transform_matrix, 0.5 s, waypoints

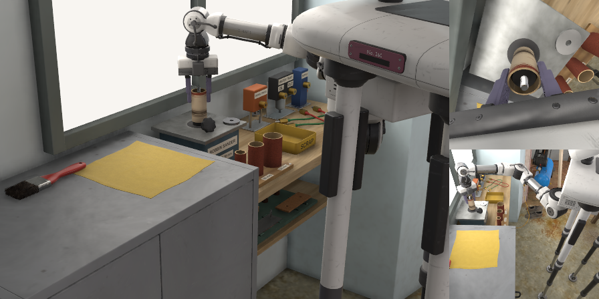R 811 70 205, -1 -1 -100, -49 -87 2, 43. Base. Camera -844 1050 815, 78 -50 -37, -54 -84 0
matrix: 0.869 -0.494 -0.007 0.811 -0.494 -0.869 -0.014 0.070 0.001 0.015 -1.000 0.205; gripper: 0.043
base: 0.000 0.000 0.000

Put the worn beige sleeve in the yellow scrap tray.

matrix: 0.869 -0.495 -0.007 0.811 -0.495 -0.869 -0.015 0.064 0.002 0.016 -1.000 0.303; gripper: 0.039
